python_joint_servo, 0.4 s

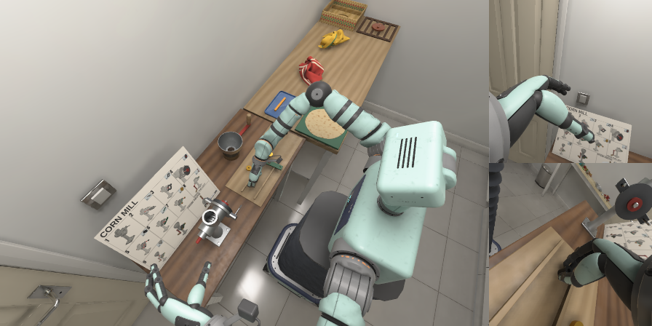R joints 106 35 -127 94 -9 20 89, 445 -20 32, 0 0 -100, 0 100 0, 14, tips 13 26 105, 18 52 105, 4 53 106. L joints -13 87 72 114 116 -81 100, 370 419 515, 61 -61 -50, -77 -60 -22, 81, tips 13 10 103, 18 -89 104, 3 -89 105. Torso joints 295. Base. Camera 244 391 982, 27 -43 -86, -85 -53 0
right.servo_j([1.855, 0.614, -2.213, 1.634, -0.155, 0.345, 1.551])
right.gripper.move(0.014)
right.move_thumb(0.013, 0.026, 0.105)
right.move_index(0.018, 0.052, 0.105)
right.move_middle(0.004, 0.053, 0.106)
left.servo_j([-0.234, 1.522, 1.255, 1.991, 2.028, -1.408, 1.738])
left.gripper.move(0.081)
left.move_thumb(0.013, 0.010, 0.103)
left.move_index(0.018, -0.089, 0.104)
left.move_middle(0.003, -0.089, 0.105)
torso.move(0.295)
base.move(0.000, 0.000, 0.000)

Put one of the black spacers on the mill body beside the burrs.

right.servo_j([1.864, 0.676, -2.159, 1.638, -0.105, 0.406, 1.575])
right.gripper.move(0.012)
right.move_thumb(0.013, 0.027, 0.105)
right.move_index(0.018, 0.053, 0.106)
right.move_middle(0.003, 0.051, 0.106)
left.servo_j([-0.234, 1.523, 1.254, 1.991, 2.027, -1.407, 1.738])
